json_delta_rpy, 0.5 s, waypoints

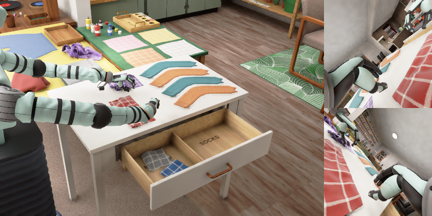R 721 -111 904, 43 34 -84, 66 52 54, 23, tips 13 21 105, 18 57 105, 4 57 105. L 719 133 904, 52 -24 -82, -74 35 -57, 23, tips 13 -21 105, 18 -57 105, 3 -57 105. Base. Camera -34 -1321 1853, 46 70 -55, 84 -54 2

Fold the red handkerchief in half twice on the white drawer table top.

{"right": {"position": {"x": -23.1, "y": 16.7, "z": 3.6}, "rotation": {"roll": -1.1, "pitch": 2.3, "yaw": -10.5}, "grip": 0.28, "thumb": {"thumb_x": 0.2, "thumb_y": 0.2, "thumb_z": 0.0}, "index": {"index_x": 0.0, "index_y": 0.6, "index_z": -0.1}, "middle": {"middle_x": -0.1, "middle_y": 0.3, "middle_z": 0.0}}, "left": {"position": {"x": -28.4, "y": -13.5, "z": 8.4}, "rotation": {"roll": 2.2, "pitch": 2.5, "yaw": -18.2}, "thumb": {"thumb_x": 0.3, "thumb_y": -0.4, "thumb_z": 0.0}, "middle": {"middle_x": 0.1, "middle_y": -0.8, "middle_z": -0.4}}, "base": {"forward": 0.0, "left": -0.1, "turn_left": 0.0}}
